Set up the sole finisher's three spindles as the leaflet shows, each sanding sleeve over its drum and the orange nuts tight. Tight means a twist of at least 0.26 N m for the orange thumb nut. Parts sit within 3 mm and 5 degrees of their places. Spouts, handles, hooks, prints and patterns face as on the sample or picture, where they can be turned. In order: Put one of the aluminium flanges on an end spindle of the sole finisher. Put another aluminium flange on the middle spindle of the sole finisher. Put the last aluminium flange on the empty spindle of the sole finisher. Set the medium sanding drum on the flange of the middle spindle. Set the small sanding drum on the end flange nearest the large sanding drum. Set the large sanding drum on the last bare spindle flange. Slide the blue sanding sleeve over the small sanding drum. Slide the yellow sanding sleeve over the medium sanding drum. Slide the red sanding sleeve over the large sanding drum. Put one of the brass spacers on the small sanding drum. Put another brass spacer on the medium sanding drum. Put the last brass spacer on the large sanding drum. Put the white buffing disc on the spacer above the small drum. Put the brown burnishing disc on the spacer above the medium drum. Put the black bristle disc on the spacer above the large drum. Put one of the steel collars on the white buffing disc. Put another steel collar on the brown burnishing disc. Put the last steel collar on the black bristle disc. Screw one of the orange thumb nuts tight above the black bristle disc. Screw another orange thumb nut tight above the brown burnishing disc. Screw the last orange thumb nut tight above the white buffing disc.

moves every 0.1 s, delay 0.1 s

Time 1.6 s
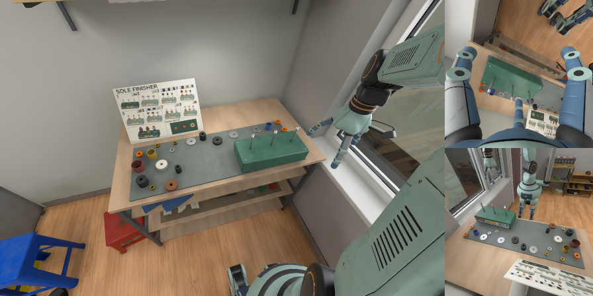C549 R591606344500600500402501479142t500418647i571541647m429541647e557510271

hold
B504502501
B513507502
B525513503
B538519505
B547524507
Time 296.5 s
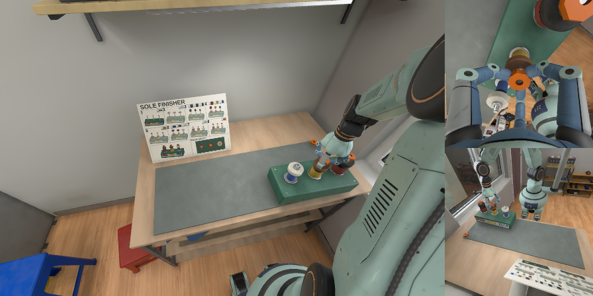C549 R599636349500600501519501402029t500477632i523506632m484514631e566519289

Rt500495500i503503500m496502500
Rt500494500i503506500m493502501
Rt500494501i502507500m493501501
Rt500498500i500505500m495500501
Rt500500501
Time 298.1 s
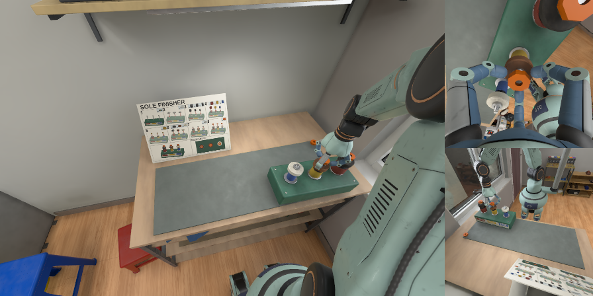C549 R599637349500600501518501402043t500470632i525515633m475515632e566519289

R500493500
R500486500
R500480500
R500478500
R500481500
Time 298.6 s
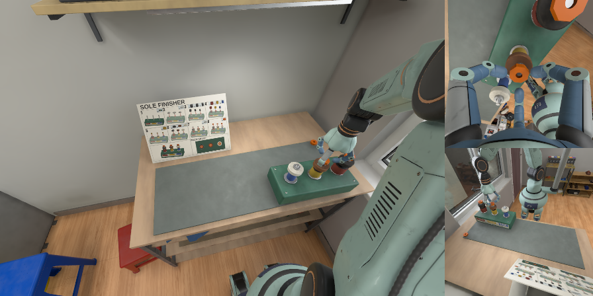C549 R599630349500600501518501402043t500470632i525515633m475515632e565518286

R500487500
R500494500
hold
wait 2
B500496500
B500489500
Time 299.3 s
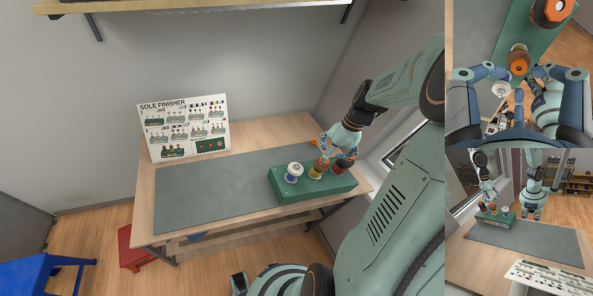C549 R599625349500600501518501402043t500470632i525515633m475515632e564516284

B500482500
R503501501 B500475500
B500470500
B500467500
B500467500
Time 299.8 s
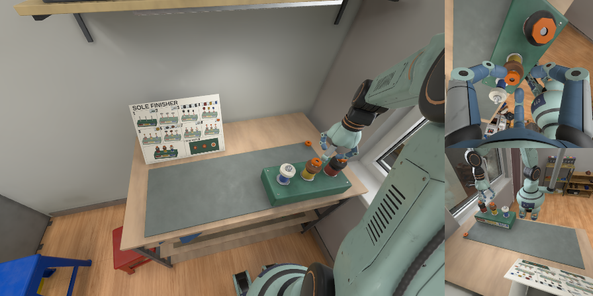C549 R599625349500600501518501402043t500470632i525515633m475515632e564516284

B500470500
B500473500
B500478500
B500485500
B500492500
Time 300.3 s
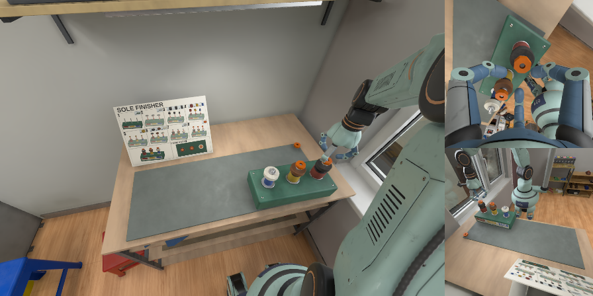C549 R599626349500600501518501402043t500470632i525515633m475515632e563516284

hold
hold
hold
hold
hold
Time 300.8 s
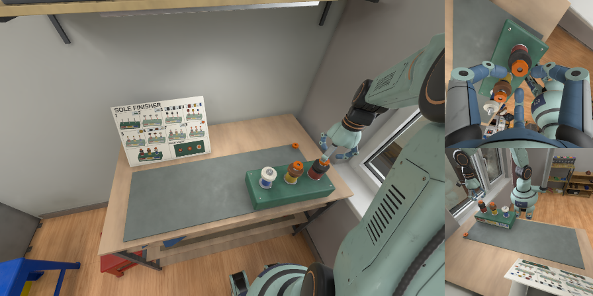C549 R599625349500600501518501402043t500470632i525515633m475515632e564516284

hold
hold
R500494502
R500488505500498500500
R501489515500491500500
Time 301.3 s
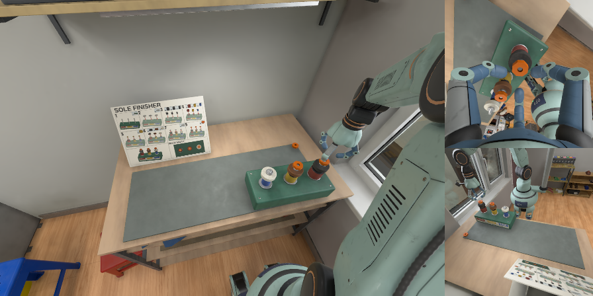C549 R599624349500600501518501402043t500470632i525515633m475515632e564516284

R501493525500482500500t500499500i501500499m499500500
R501501533500470500500
R502509535500461500500i501500500m499500501
R502516535500456500500
R501521534500456500500
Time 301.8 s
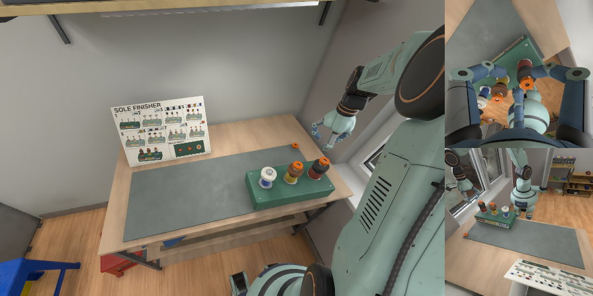C549 R599624365500600500564500423045t500469632i526515632m474515632e566521292

R501524531501457500500
R501525530501457500500
R501526529501456500500
R501526529501456500500
R501526529501456500500
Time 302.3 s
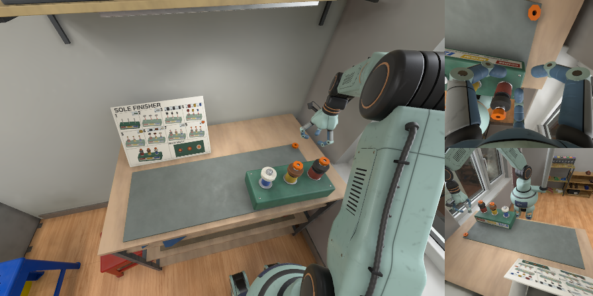C549 R600637381500600500600500494045t500469632i527515633m474515633e570534307

R502527529500456500500
R502526529501456500500
R501526529501456501500
R501527528501456501500
R501529527501456500500
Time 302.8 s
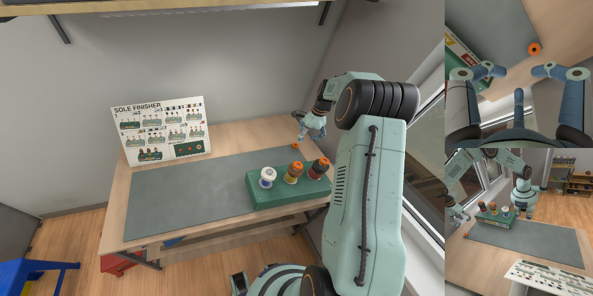C549 R600651397500600499572501569045t500469632i527515633m474515633e574552321

R501531524501456500500
R501532519501458500500
R501530511501465500500
R500526504501475500500
R500519500501487500500
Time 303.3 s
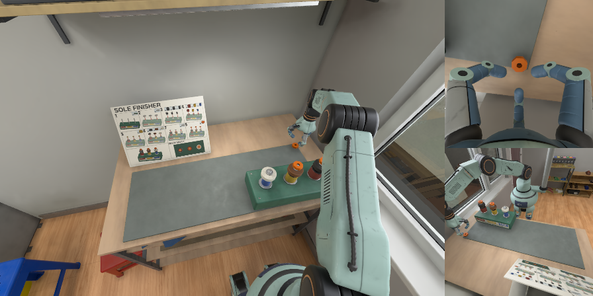C549 R601667406500600500508500600045t500469632i527515633m474515633e576572329

R500512500
R500507500
R500504500
hold
hold
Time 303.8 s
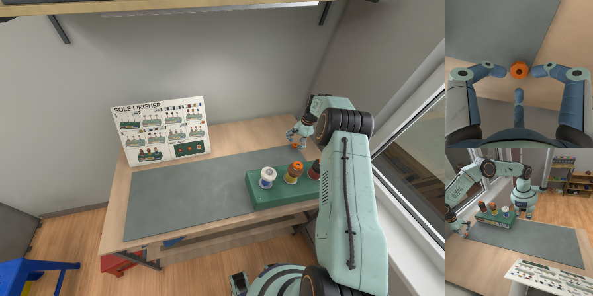C549 R601673407500600500501500600045t500469632i527515633m474515633e576576330

hold
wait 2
R499504500500494500500
R498509500500489499500
R499512501500492499500
R499514501500497500500t500503500i497499500m502499500
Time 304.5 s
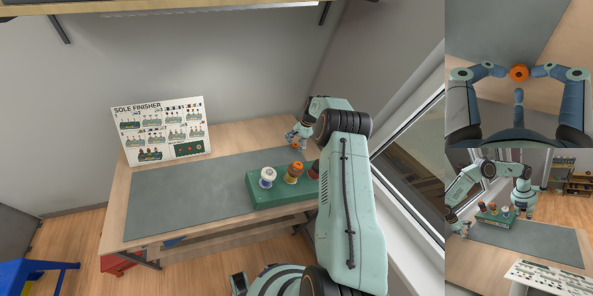C549 R600675407501600500491500600045t500469632i527515633m474515633e576577331

R500512500t500501500i497498498m503498498
R500508500t500502500i498499500m502499500
R500504500t500503499i497498498m503498498
Rt500501500i500500501m500500501
hold
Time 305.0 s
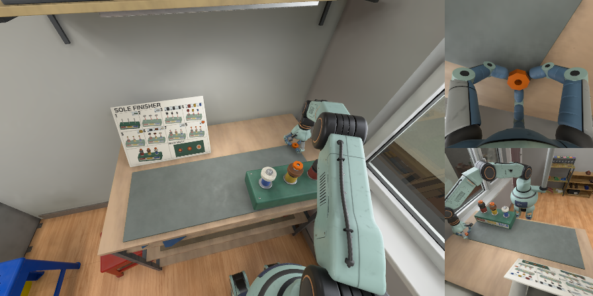C549 R600680407500600500490500600039t500472632i523513632m477514632e576580332

Rt500504501i497498501m503498501
Ri496498500
Ri496497500m504497500
Rt500504500i496497500m505497500
Rt500500499i498499499m502499499
Rt500503497i495497496m505497496
Rt500505496i491496494m508495494
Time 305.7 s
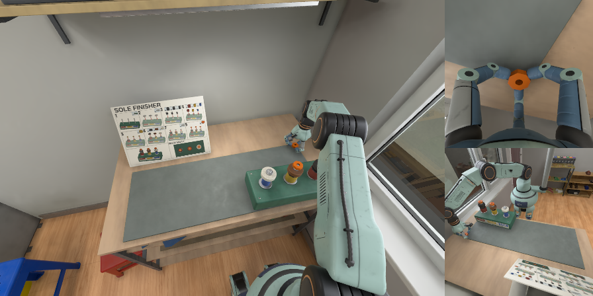C549 R600679407500600500490500600032t500476633i521511633m480512634e576580332

Ri491495494m509495494
Ri492496496
Rm508496496
hold
hold
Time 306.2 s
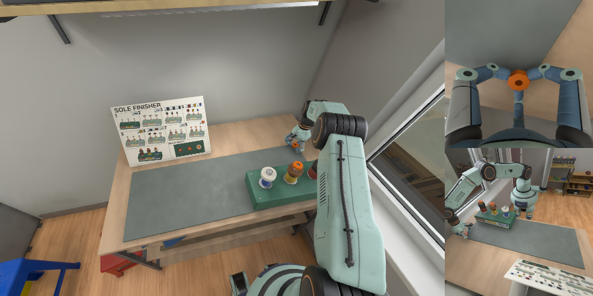C549 R600680407500600500490500600030t500477632i520511632m480511632e576580332

R500491500
R499481499500498500500
R495471493500491500500
R490466487499482500500
R482465478500471500500
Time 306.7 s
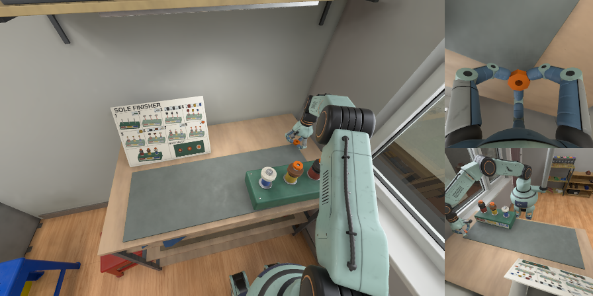C549 R599670405500600500481500598030t500477632i520511632m480511632e575573330

R476467470500462500500
R472470466499459500500
R471473465499458501500
R471473464499458501500
R471473464499458500500
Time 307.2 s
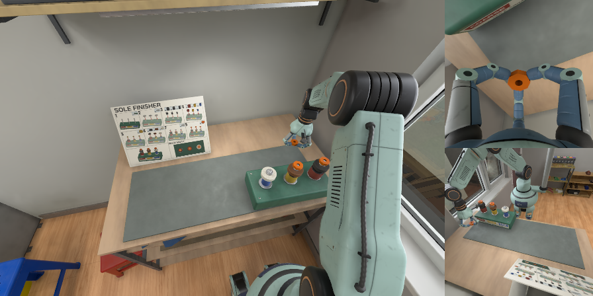C549 R585654388500600501421500561030t500477632i520511632m480511632e567547319

R471473464499458500500
R471473465499457500500
R470473464499457500500
R471473465499458501500
R470473465499457501500
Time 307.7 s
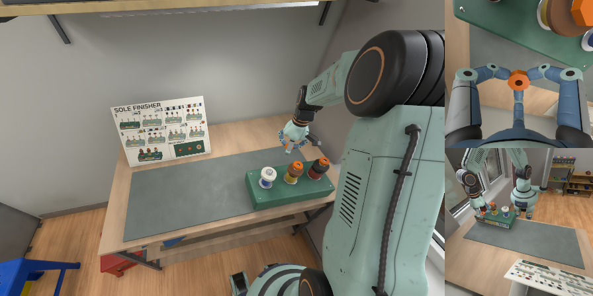C549 R570639369501600501401501486030t500477632i520511632m480511632e557527301

R471473465499458500500
R471473465499459500500
R471473464499458501500
R471474464499457501500
R472476466499459501500
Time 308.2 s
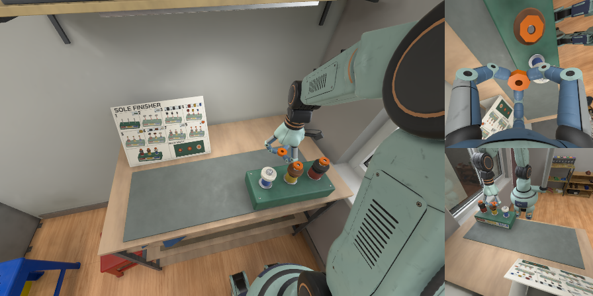C549 R554625349500600500440500420030t500477632i520511632m480511632e550513280

R477488472500467500500
R483500480500476500500
R491508490499488501500
R497511497499496501500
R500510500i492495496
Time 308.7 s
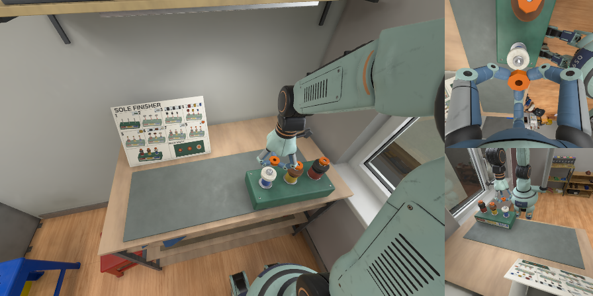C549 R545622338500600500482500402030t500477632i520511632m480511632e548509266

R500506501
hold
hold
R500500500
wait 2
R500501500
R501503500
R501505501
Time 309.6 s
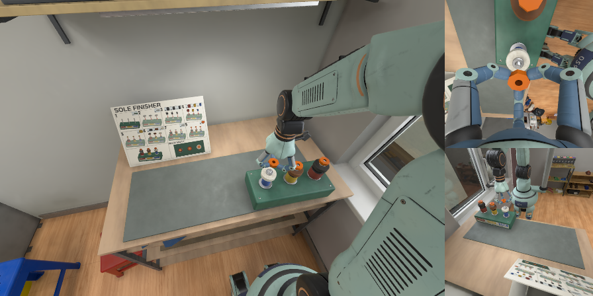C549 R545625338500600500482500402030t500477632i520511632m480511632e548510268

R502506501
R502505501
R501505501
R501506501
R501506501
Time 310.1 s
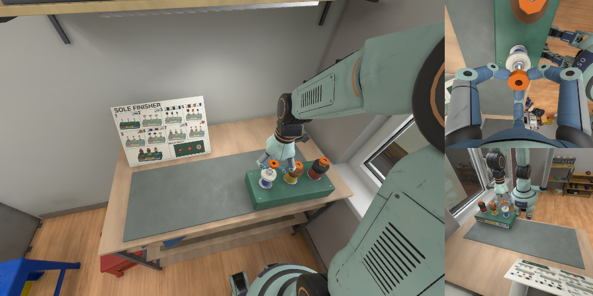C549 R545628338500600500482500402030t500477632i520511632m480511632e548510271

R502505500
R502505500
R502505501
R501505501
R501505501
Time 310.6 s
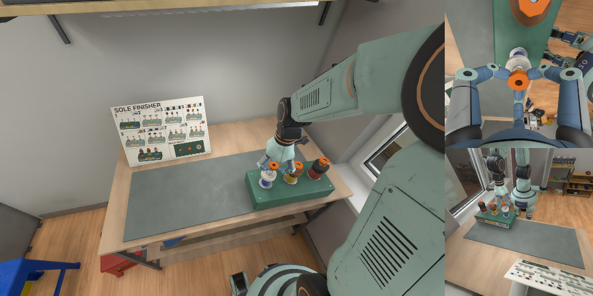C549 R546631339500600500482500402030t500477632i520511632m480511632e548511273

R501506501
R501506500
R501506500
R500506500
R500507500i492495495m507497498
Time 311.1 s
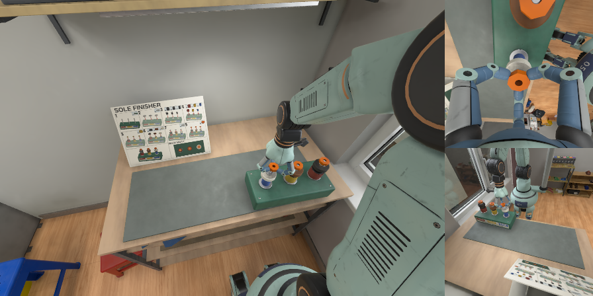C549 R547633339500600500482500402029t500477632i520510632m481511631e548512275

R500499500
Rm505498500
hold
hold
hold
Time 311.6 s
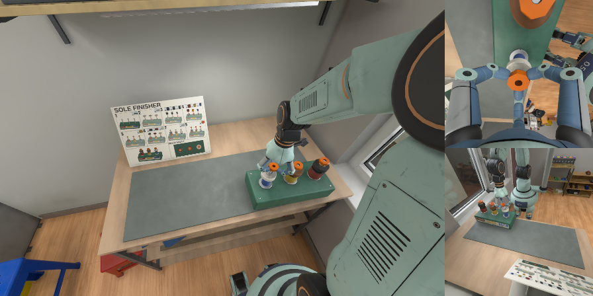C549 R547633339500600500482500402030t500476631i520510631m481511631e548512275

hold
R500497500
R500494500
R500494500i493497497
R500495500t500503499i495497498m504498498
R500497500
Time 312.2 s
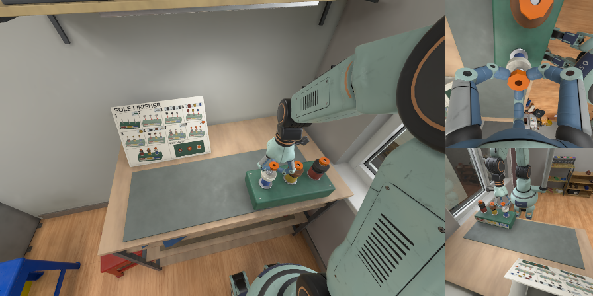C549 R547631339500600500482500402030t500476632i520510631m480511632e548511274

R500498500i494497497
hold
hold
hold
R499501499
R497502499
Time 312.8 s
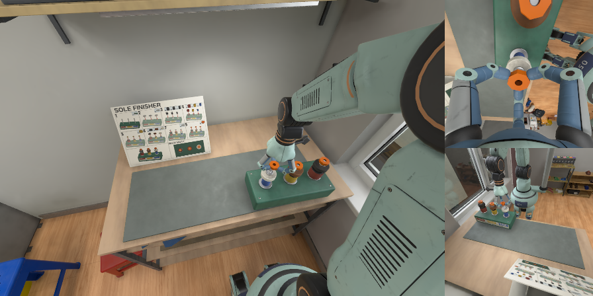C549 R547630339500600500482500402030t500476632i520511632m480511632e548511273

R496502498
R495503498
R495503498
R497504499
R499505500
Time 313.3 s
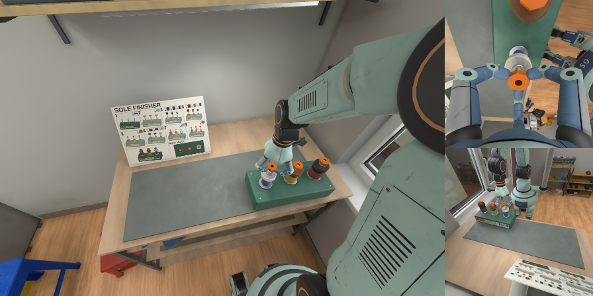C549 R545632338500600500482500402030t500476632i520511632m480511632e548511273

R500505500
R500505500
R500506500
R500506500
R500504500
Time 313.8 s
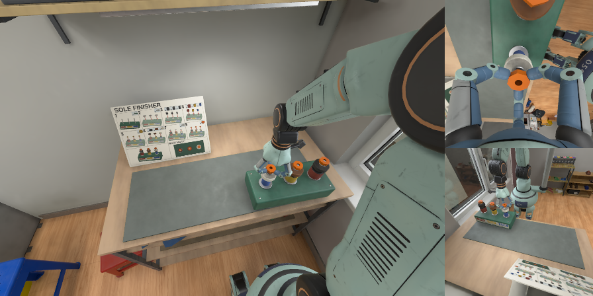C549 R544635338500600500482500402030t500476632i520511632m480511632e548512275

Rt500504499i494496497m506498498
Ri493495496m507497497
Rt500505498
Ri492495496
R500502500500516500500m507496497
R500502500500539500500
R500502500499553500500
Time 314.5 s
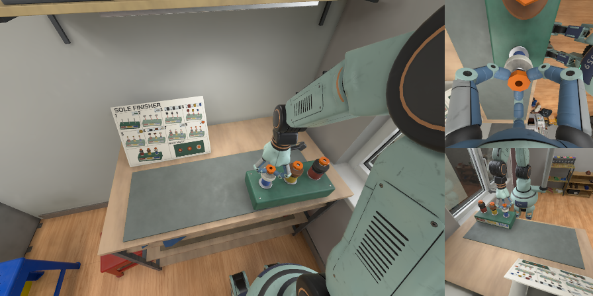C549 R544635338500600501465500406030t500477631i520510631m480511632e548512276

R500502500499555500500
R500502500499556499500
R500502500500557499500
R500502500500557500500
R500502499500556500500
